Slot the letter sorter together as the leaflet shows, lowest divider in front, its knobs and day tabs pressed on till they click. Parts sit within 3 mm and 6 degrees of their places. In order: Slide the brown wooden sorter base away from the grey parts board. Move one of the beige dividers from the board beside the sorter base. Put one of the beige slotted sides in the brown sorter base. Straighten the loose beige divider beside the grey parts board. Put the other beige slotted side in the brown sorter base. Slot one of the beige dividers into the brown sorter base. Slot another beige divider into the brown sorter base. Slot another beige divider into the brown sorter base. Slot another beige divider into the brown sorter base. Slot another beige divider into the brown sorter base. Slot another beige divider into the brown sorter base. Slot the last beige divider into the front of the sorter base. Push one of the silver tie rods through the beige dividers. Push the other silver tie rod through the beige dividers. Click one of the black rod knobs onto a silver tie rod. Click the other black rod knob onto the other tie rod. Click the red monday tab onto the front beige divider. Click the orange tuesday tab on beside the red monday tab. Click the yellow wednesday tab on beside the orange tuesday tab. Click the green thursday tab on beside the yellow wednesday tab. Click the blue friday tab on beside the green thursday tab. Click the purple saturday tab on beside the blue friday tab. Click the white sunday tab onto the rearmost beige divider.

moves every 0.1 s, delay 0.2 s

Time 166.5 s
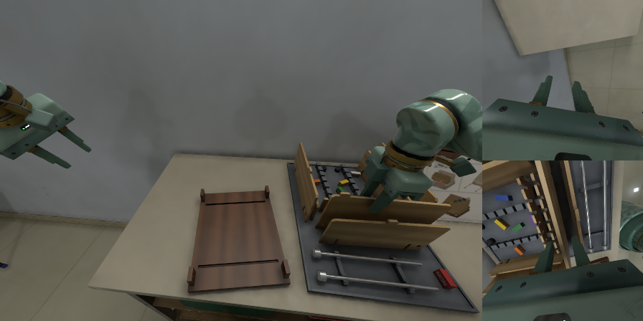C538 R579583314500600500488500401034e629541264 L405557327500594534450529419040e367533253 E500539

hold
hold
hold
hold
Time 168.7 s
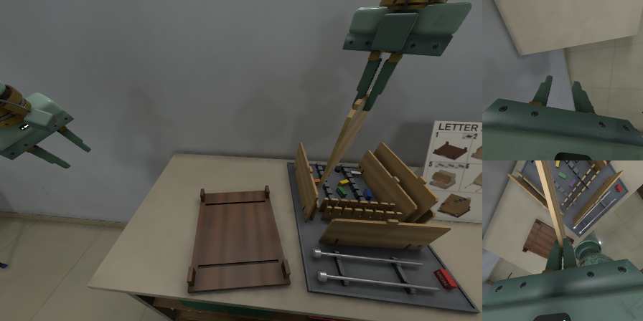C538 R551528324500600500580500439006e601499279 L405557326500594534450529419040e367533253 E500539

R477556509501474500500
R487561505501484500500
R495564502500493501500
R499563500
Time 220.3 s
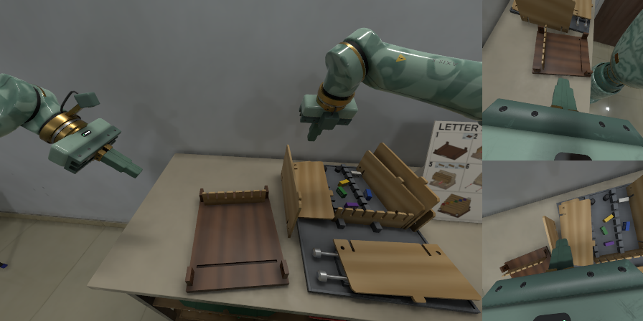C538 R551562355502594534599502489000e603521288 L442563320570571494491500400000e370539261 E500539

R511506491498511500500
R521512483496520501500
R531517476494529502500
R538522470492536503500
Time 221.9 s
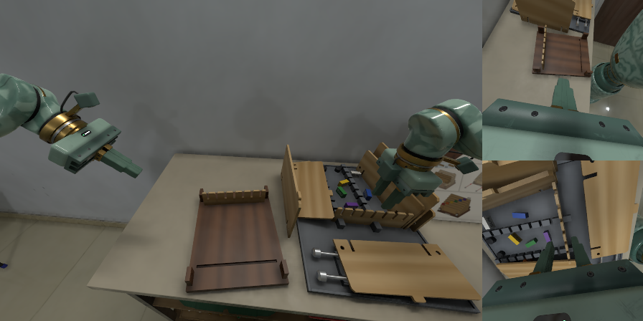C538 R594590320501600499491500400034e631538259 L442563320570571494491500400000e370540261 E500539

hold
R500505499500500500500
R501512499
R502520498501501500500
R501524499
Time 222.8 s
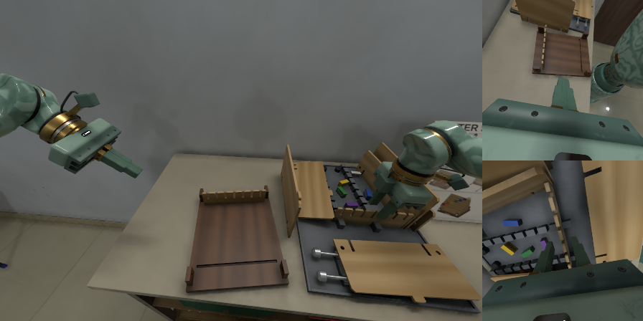C538 R595600319500600500488500401034e632541257 L442563320570571494491500400000e370539261 E500539

R500507500
hold
hold
R500499499500500501466
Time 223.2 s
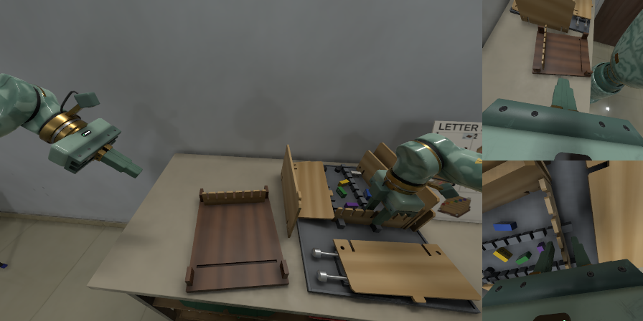C538 R595606319500600500489500401034e632543257 L442563320570571494491500400000e370539261 E500539

hold
R500499500500500500500
hold
hold
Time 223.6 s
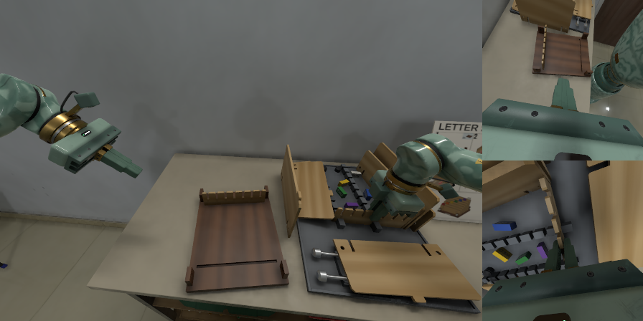C538 R595606319500600500489500401005e632543257 L442563320570571494491500400000e370540261 E500539

hold
R499495499
R499489499
R499481499
R499476499
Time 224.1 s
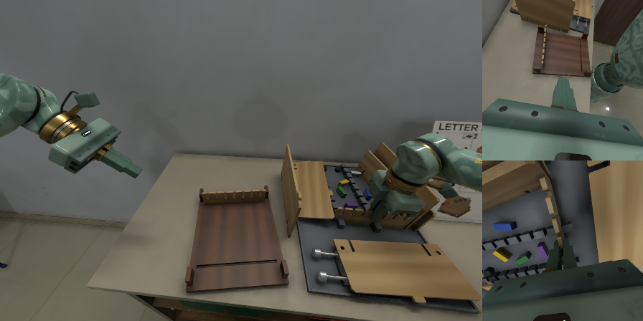C538 R595605319500600500489500401005e632543257 L442563320570571494491500400000e370539261 E500539

R499473499
R498472499
R492472495
R484472489
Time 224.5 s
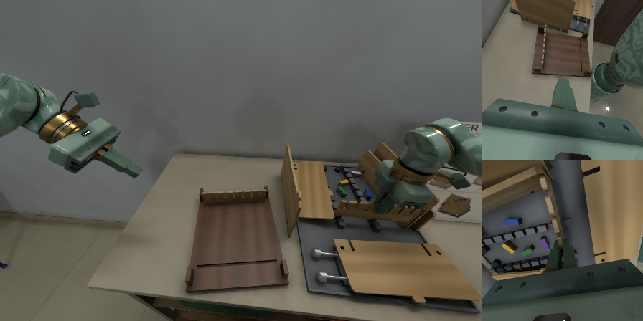C538 R594596319500600500488500401005e632540257 L442563320570571494491500400000e370540261 E500539

R472475481500499499500
R462479474499498499500
R456482470499497499500
R452482468499497499500
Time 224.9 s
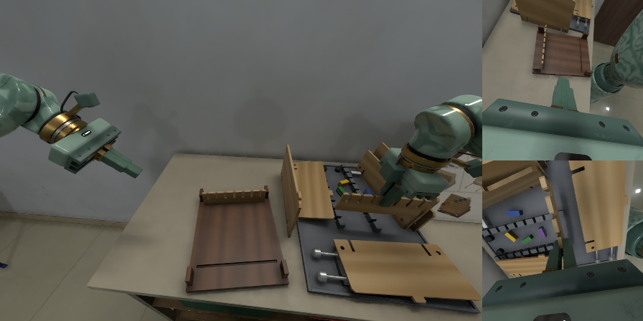C538 R588585315500600501489501401005e632537258 L442563320570571494491500400000e370540261 E500539

R450484468499497499500
R449485470499497499500
R446487472499497499500
R445490475499497499500
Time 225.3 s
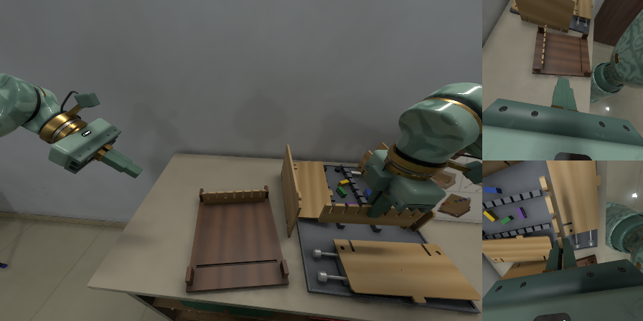C538 R569578303503600500493501400005e628534265 L442563320570571494491500400000e370540261 E500539

R443494479499497499500
R442497483500497499500
R440502488500497499500
R439507493500497499500
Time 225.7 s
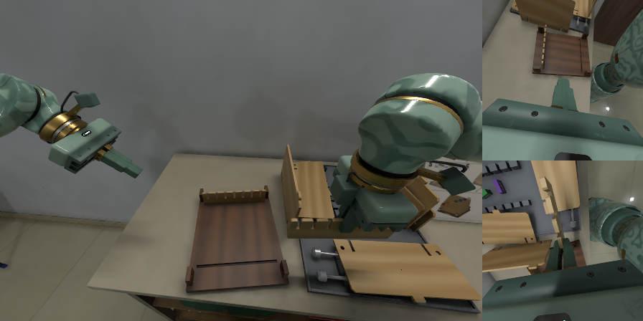C538 R546573292505600500497500400005e613531283 L442563320570571494491500400000e370539261 E500539

R439512498499497499500
R441517503500497500500
R443524505500497500500
R448531505500497500500e446520511
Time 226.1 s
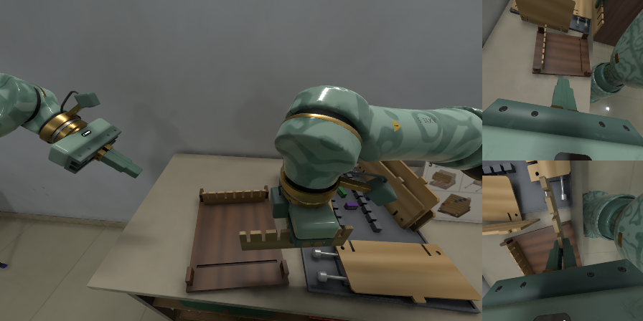C538 R522576289508600500501499400005e588531298 L442563320570571494491500400000e370539261 E500539

R461537504500498500500e462526506
R476538502e477526502
R488531501501499501500e489521501
R495520501
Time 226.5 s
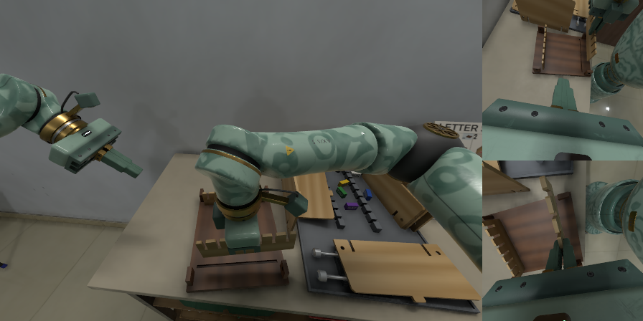C538 R502588291510600499505499400005e568538303 L442563320570571494491500400000e370540261 E500539

R499510500
hold
hold
hold
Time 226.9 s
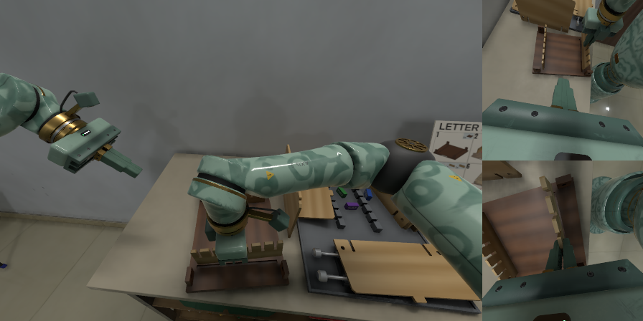C538 R498597291509600500506500400005e565544303 L442563319570571494491500400000e370539261 E500539

hold
R500501499
R500503499
R500505498
R501505498
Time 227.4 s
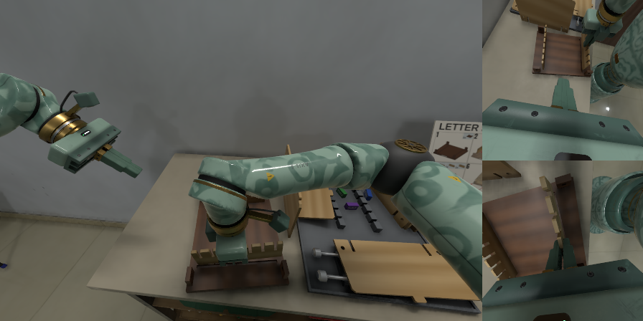C538 R498597291509600500506500400005e565544303 L442563319570571494491500400000e370539261 E500539

R501505498500500501500
R500505499
R500505499
R500504499
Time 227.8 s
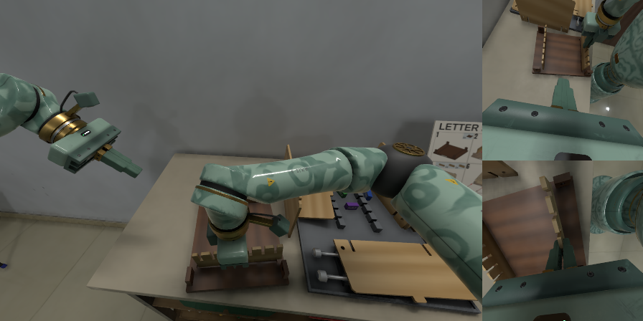C538 R499600291508600500506499400005e565546303 L442563319570571494491500400000e370539261 E500539

R500503500
R500502501
R499501501
R499501501
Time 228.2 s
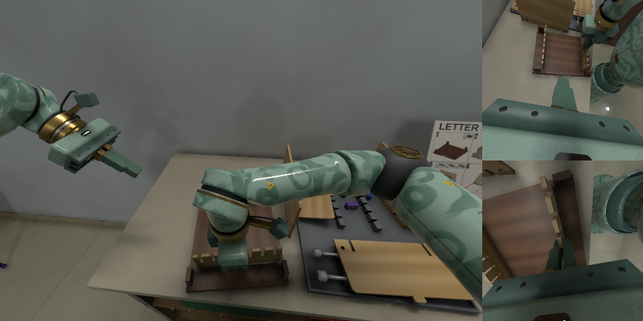C538 R499601291508600500506500400005e565547303 L442563319570571494491500400000e370539261 E500539

R499501502
R500501502
hold
R499501500
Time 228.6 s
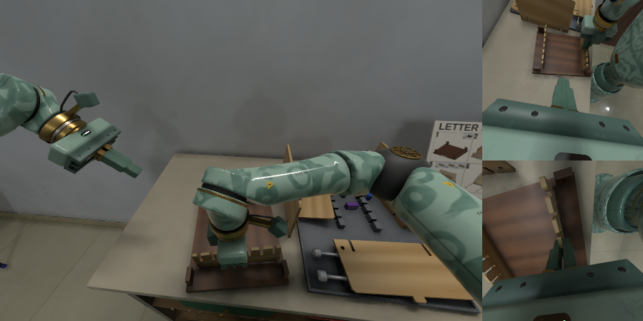C538 R498602291508600500506499400005e565548303 L442563320570571494491500400000e370539261 E500539

R498502499501500501500
R497502498500500502500
R497502498500500502500
R498502498500500503500
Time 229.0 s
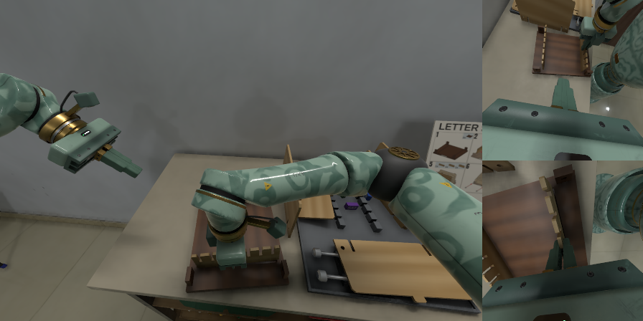C538 R498603291507600500506500400005e565548303 L442563319570571494491500400000e370539261 E500539

R500503499500500504500
R501503499500500504500
R501503500500500504500
R501503500500500503500
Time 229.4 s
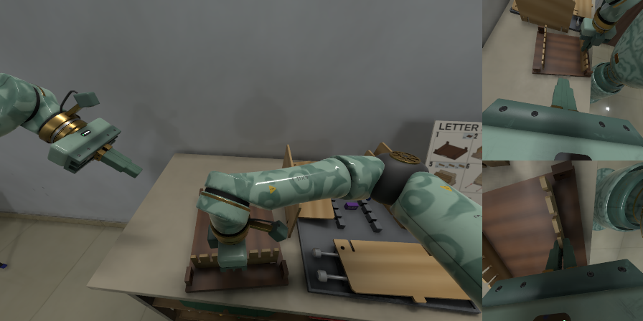C538 R497604291503600500506500400005e566550303 L442563319570571494491500400000e370539261 E500539

R501504500
R501502499
hold
hold
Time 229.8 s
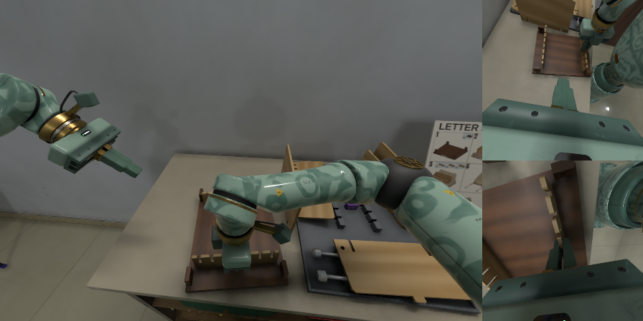C538 R498605291499600500506500400005e569552302 L442563319570571494491500400000e370539261 E500539

hold
hold
hold
R501499500
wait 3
R500500499500500500519
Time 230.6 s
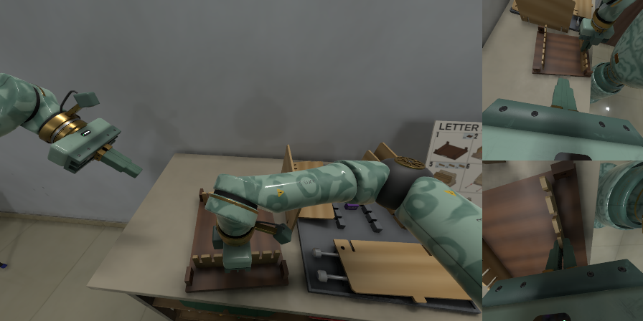C538 R498605291499600500506500400005e570552302 L442563319570571494491500400000e370539261 E500539

hold
hold
hold
R501496500
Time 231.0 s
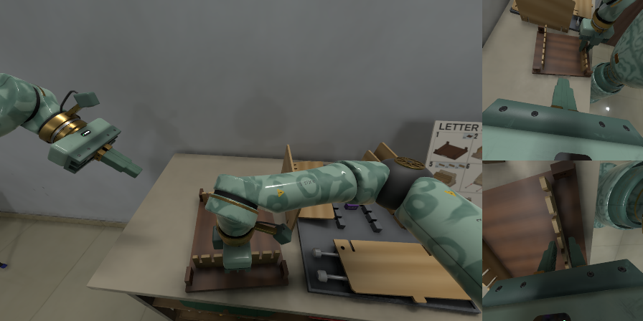C538 R498605291499600500506500400024e570553302 L442563319570571494491500400000e370539261 E500539

R501490500
R502478502500498500500
R506466506500494500500
R513457513500487500500
R521453523500479500500e522464497
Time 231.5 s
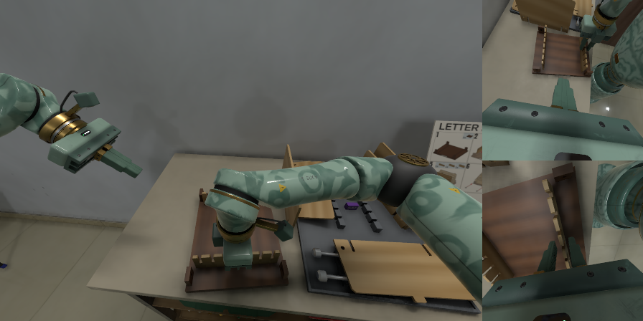C538 R498601291499600500507500400024e570550302 L442563319570571494491500400000e370539261 E500539

R528454531500473499500
R532458535499470499500
R534465538500466499510
R536472541500463500500
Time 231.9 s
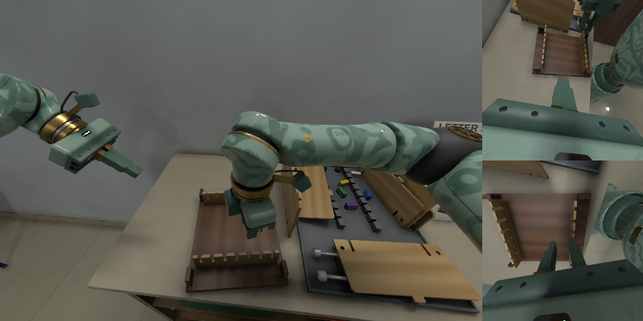C538 R506583301499600500533500406024e578535301 L442563320571571494491500400000e370540261 E500539

R540479544500460499500
R541487546501459499500
R539494545501460500500
R535499540501465500500
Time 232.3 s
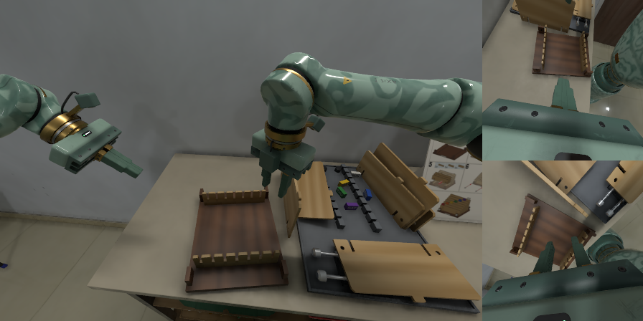C538 R521571318500600499575500434034e590522296 L442563320571571494491500400000e370540261 E500539

R528501532501472499500
R519502522501480499500
R510502512501489499500
hold
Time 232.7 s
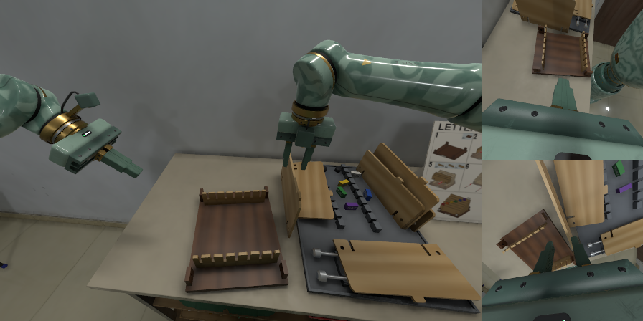C538 R536570334500600500598500479034e595519292 L442563320570571494491500400000e370540261 E500539

R501500500500499500500
hold
hold
hold
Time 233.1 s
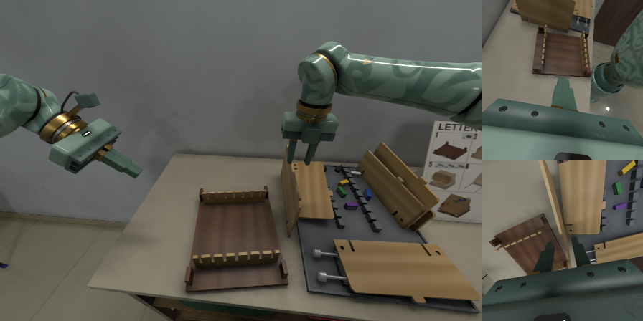C538 R539570338500600501599500489034e595518292 L442563320570571494491500400000e370540261 E500539

R499505499
R499511499500499500500
R499518499499499500500
R498522498e501517504
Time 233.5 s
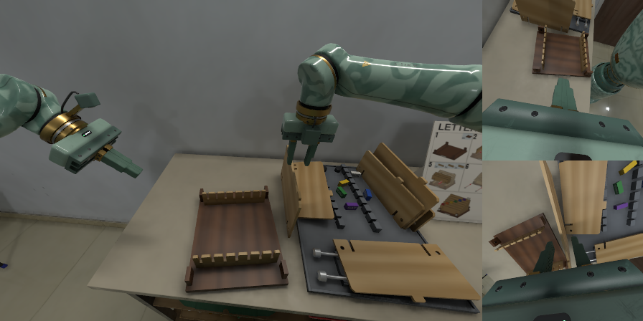C538 R539572338500600500599500489034e595519292 L442563320570571494491500400000e370540261 E500539

R498522498
R500520499
R500516500
R500512500500499500500
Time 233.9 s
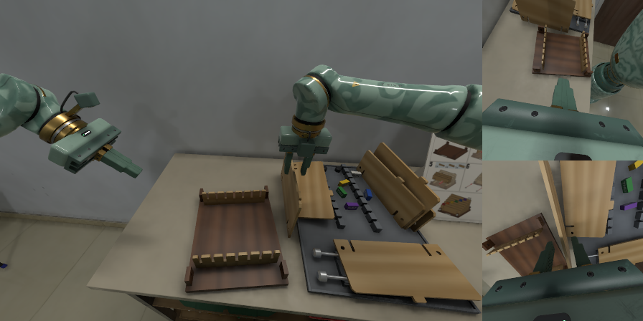C538 R538580337500600499599500490034e596524294 L442563319570571494491500400000e370539261 E500539

R500507499
hold
hold
R500499500500500500466
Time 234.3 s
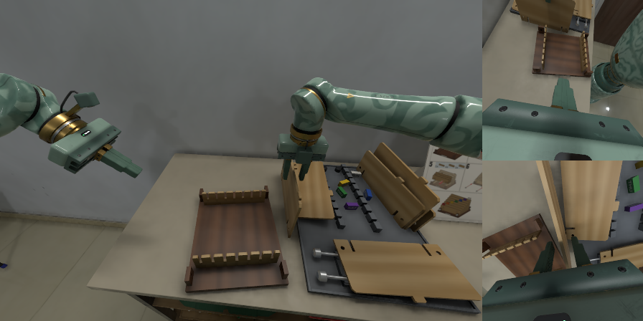C538 R538585337500600499600500490034e596527294 L442563320570571494491500400000e370539261 E500539

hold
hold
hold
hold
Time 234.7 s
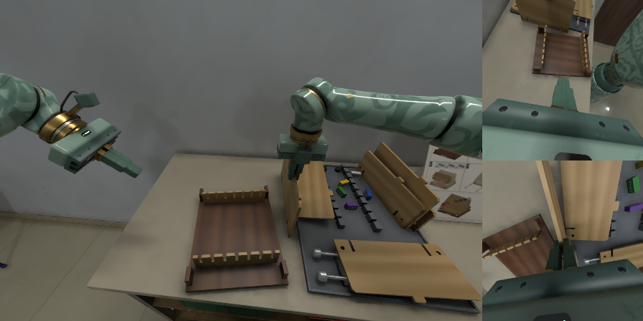C538 R538585337500600499600500490006e596527294 L442563320570571494491500400000e370539261 E500539

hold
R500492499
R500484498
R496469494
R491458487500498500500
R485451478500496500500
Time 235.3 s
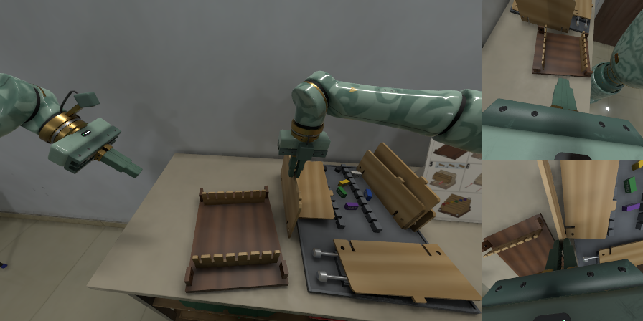C538 R538581337500600499600500490006e596526294 L442563320570571494491500400000e370539261 E500539

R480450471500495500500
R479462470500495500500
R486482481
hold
